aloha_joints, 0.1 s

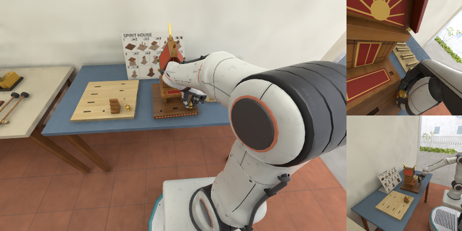R joints -15 2 120 -61 62 81, 556 15 44, 0 2 -100, 55 -83 -1, 16, tips 22 46 176, 34 84 178, 9 84 178, -14 61 80, -31 59 72. Torso joints 354. Base. Head -4 51. Camera 17 151 615, 63 -4 -78, -7 -100 0
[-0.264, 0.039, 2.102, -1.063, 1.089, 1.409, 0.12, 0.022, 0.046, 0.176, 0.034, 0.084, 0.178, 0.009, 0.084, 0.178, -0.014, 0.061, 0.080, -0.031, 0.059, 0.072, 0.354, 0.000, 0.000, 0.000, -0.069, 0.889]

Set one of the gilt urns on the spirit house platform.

[-0.263, 0.045, 2.110, -1.066, 1.075, 1.425, 0.01, 0.023, 0.060, 0.172, 0.033, 0.076, 0.175, 0.009, 0.077, 0.175, -0.014, 0.061, 0.080, -0.030, 0.059, 0.073, 0.354, 0.000, 0.000, 0.000, -0.070, 0.889]
